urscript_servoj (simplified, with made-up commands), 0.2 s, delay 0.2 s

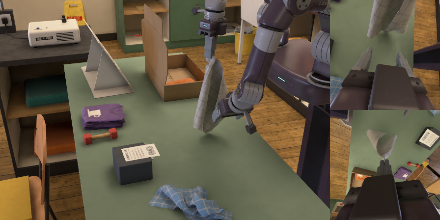R joints -25 5 12 114 -3 45 -98, 370 -52 339, 8 0 -100, 81 58 6, 2. L joints 13 15 55 93 61 50 -159, 362 107 176, -1 -70 -72, -100 1 1, 70. Torso joints 810. Base. Camera 847 1189 815, -22 -86 -47, -97 25 -1
right: servoj([-0.4364, 0.0891, 0.2137, 1.9815, -0.0490, 0.7878, -1.7189])
right: rq_move(250)
left: servoj([0.2333, 0.2666, 0.9666, 1.6237, 1.0711, 0.8747, -2.7680])
left: rq_move(64)
set_torso([0.810])
set_base([0.000, 0.000, 0.0000])

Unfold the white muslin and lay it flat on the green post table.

right: servoj([-0.4364, 0.0881, 0.2137, 1.9823, -0.0484, 0.7880, -1.7181])
right: rq_move(254)
left: servoj([0.1838, 0.3264, 0.9606, 1.5584, 1.1079, 0.8662, -2.7483])
set_base([0.000, 0.000, -0.0002])
